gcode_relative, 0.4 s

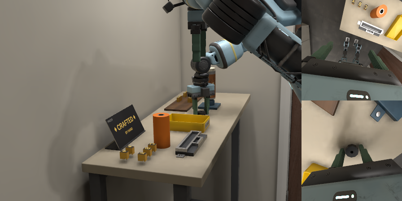R 486 -433 17, 0 0 -100, -78 -63 0, 45. L 423 89 324, 0 0 -100, 0 -100 0, 110. Base. Camera 286 1145 443, 25 -94 -23, -97 -25 -4

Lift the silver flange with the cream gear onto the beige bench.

T1 G91 G1 X-0.1 Y0.0 Z7.9 A0.0 B0.0 C-1.0 S49.2
